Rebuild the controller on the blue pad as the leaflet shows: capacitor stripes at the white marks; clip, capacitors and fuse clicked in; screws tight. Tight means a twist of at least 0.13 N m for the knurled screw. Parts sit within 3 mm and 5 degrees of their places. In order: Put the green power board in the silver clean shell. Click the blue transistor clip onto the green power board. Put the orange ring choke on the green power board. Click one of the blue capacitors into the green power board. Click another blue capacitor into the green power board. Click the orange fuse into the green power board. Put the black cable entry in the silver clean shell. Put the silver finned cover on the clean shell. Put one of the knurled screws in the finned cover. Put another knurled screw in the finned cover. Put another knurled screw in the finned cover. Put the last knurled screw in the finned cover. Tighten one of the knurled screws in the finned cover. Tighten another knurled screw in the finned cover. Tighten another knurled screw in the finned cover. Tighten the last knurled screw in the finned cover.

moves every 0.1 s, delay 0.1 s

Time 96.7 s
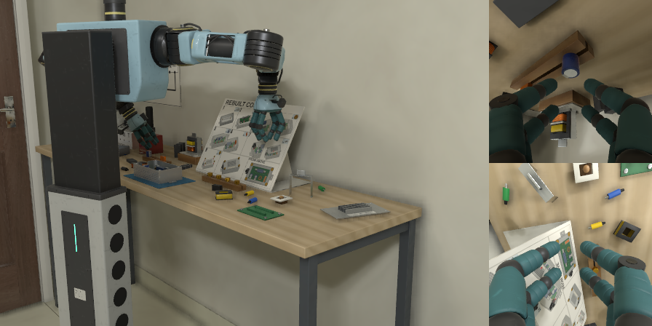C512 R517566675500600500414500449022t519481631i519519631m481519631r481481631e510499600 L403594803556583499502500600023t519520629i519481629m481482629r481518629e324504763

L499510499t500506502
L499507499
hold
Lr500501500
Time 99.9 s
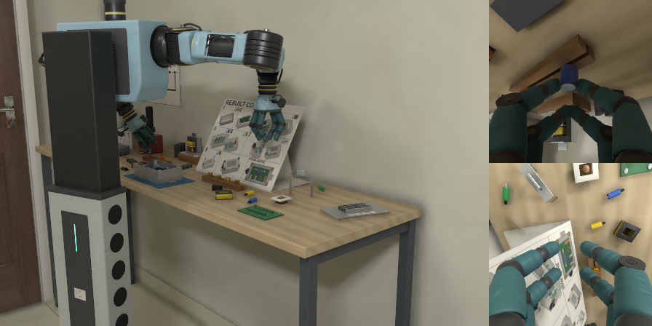C512 R517566675500600500414500449022t519481631i519519631m481519631r481481631e510499600 L403594803556583500501499600014t519513629i519483630m481496630r481505630e324505763

L500480499
L499487499
hold
hold
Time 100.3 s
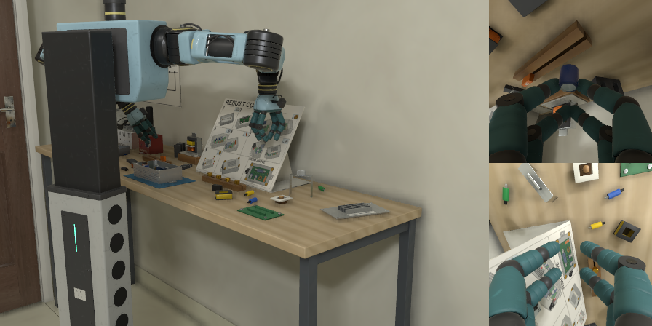C512 R517566675500600500414500449022t519481631i519519631m481519631r481481631e510499600 L403587803556583500501499600014t519513629i519483630m481496630r481505630e321502762

hold
hold
L504496496500503501500e506495504
Re500503500 L508492491501507503500e508492505
L514488478503516506500
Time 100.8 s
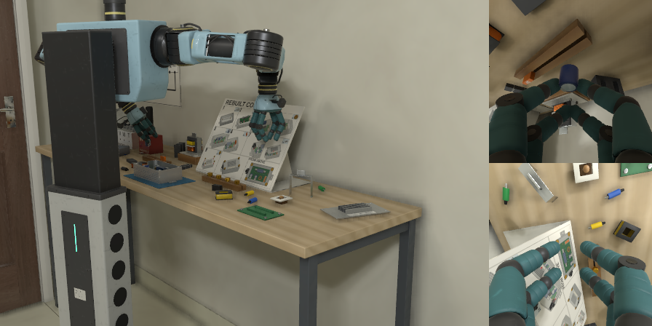C512 R517566675500600500414500449022t519481631i519519631m481519631r481481631e510499600 L403586803556583499502499600014t519513629i519483630m481496630r481505630e321501762

L517487464504523508500
L518490448504531510500
L516494436504536510500
L514497429503539510500
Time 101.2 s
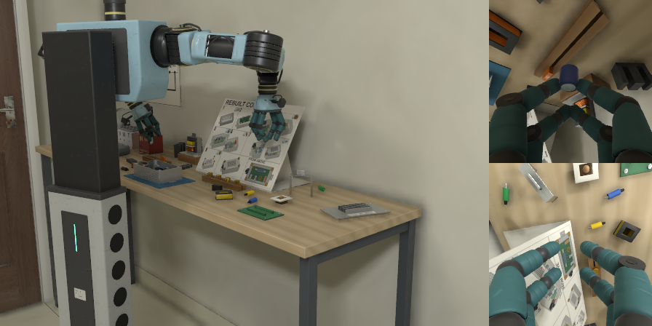C512 R517566675500600500414500449022t519481631i519519631m481519631r481481631e510500600 L408583793548587491525497597014t519513629i519483630m481496630r481505630e324497764

L512499426501541508500
L512499425499541507500
L512499425497542505500e531498512
L512499424495542503500e536501512
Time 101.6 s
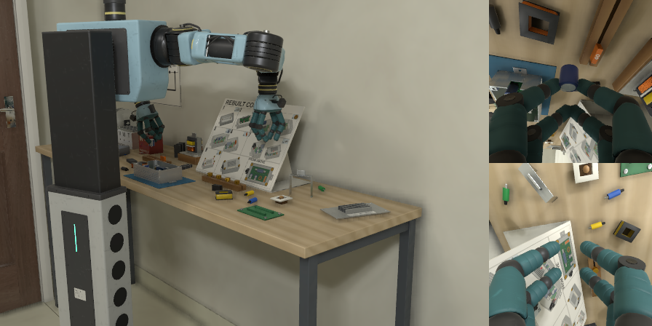C512 R517566675500600500414500449022t519481631i519519631m481519631r481481631e510500600 L412582769531592475565499576014t519513629i519483630m481496630r481505630e330495766

L512501424493542502500e540504511
L510504425491541500500i500543469e542508510
Re500502500 L507508427489539498500
L502515434489535497500
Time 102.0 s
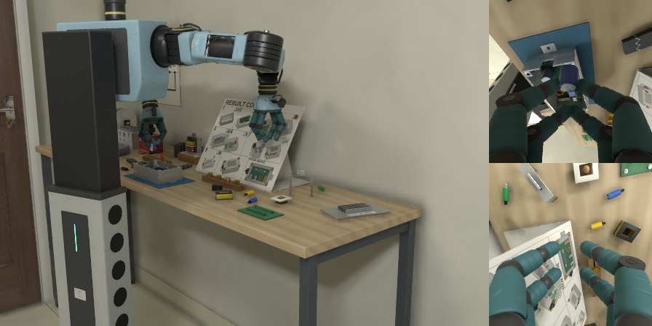C512 R517566675500600500414500449022t519481631i519519631m481519631r481481631e510500600 L416583744512591459593505537014t519513629i519483630m481496630r481505630e343496770

L498520444489529497500
L496524460492521497500
L496524475494513498500
L497519487
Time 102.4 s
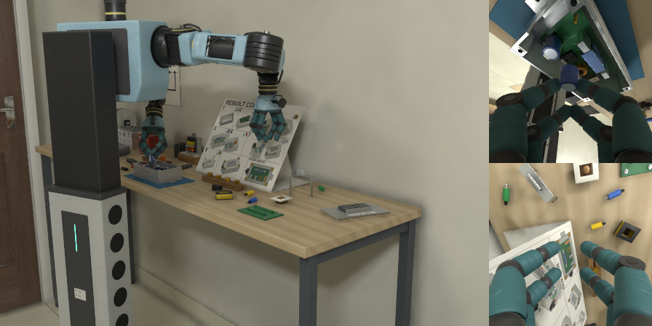C512 R517566675500600500414500449022t519481631i519519631m481519631r481481631e510500600 L416589724497585447600505502014t519513629i519483630m481496630r481505630e354502771

L498514494
hold
hold
hold
